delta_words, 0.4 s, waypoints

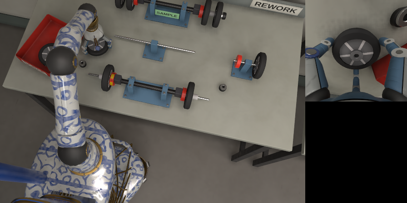R -267 1268 700, -3 100 1, -97 -3 23, 117, tips 0 -66 147, 58 34 147, -57 33 146. Base. Camera 1293, 0 95 30, 100 0 0

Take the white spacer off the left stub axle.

R away 1 open 12t500494499i505502499m495503500 B500500500
